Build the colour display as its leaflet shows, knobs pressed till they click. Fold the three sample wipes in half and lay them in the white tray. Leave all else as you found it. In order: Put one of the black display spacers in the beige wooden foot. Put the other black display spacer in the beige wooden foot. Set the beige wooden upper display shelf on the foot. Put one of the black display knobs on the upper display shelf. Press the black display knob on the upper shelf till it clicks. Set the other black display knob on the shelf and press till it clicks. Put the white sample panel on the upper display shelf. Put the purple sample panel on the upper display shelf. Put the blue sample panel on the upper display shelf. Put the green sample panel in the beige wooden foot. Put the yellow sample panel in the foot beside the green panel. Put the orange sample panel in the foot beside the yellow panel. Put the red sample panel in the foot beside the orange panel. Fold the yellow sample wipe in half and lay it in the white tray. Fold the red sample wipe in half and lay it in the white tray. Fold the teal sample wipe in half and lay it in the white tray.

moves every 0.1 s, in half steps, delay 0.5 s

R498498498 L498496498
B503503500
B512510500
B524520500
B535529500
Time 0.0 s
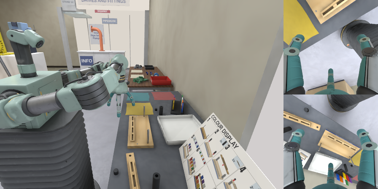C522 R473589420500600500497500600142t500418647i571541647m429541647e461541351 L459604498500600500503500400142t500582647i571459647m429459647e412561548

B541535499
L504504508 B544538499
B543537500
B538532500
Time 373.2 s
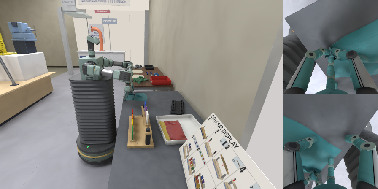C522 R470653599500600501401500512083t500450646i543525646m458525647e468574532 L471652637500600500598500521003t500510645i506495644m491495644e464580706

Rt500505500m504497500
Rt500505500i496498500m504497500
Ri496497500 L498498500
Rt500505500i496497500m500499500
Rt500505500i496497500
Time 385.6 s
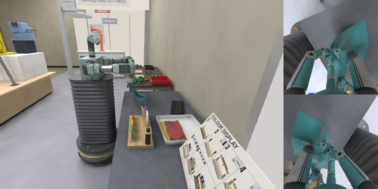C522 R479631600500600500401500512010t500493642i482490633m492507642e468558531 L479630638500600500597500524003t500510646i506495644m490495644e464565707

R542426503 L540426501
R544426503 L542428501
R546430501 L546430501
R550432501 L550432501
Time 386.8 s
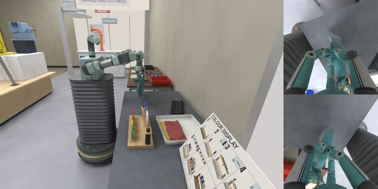C522 R501599600499600500401499511010t500493642i482490633m492507642e466538538 L500598639499600500597501526003t500510646i506495644m490495644e464543700

R558454501 L558452503
R550458501 L552458503
R540466501 L540466503
R530474501 L530472501
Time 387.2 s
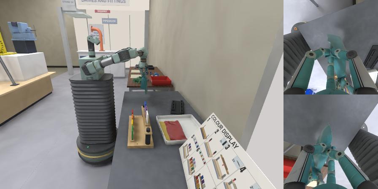C522 R511590601499600500401499511010t500493642i482490633m492507642e466533545 L510590639500600500596501527003t500510646i506495644m490495644e464538694

R516482500 L516482500
R506490500
hold
hold
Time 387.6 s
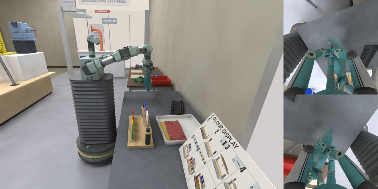C522 R521583601499600500401499511010t500493642i482490633m492507642e467531555 L520583640499600500596501527003t500510646i506495644m490495644e465534685

hold
hold
hold
hold
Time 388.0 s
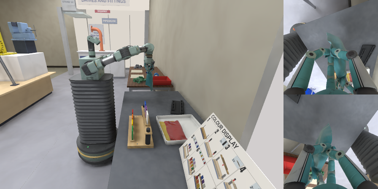C522 R524581601500600500401500511010t500493642i482490633m492507642e467530560 L523580640500600500596500527003t500510646i506495644m490495644e465532679

R494498500 L494500502
hold
R494498498502500500500 L494498502500498500500
hold
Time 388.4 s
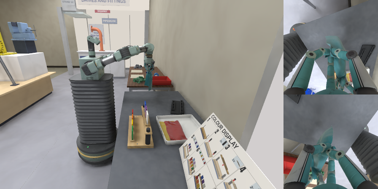C522 R524581601500600500401500511010t500493642i482490633m492507642e467530560 L523580640500600500596500527003t500510646i506495644m490495644e465532679

L496498500
hold
hold
hold
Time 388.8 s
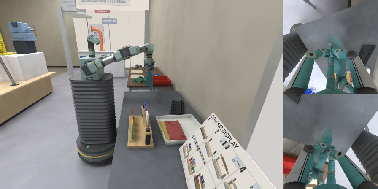C522 R524581601500600500401500511010t500493642i482490633m492507642e467530560 L523581640500600500596500527003t500510646i506495644m490495644e465532680

hold
hold
B500498500
B501493500
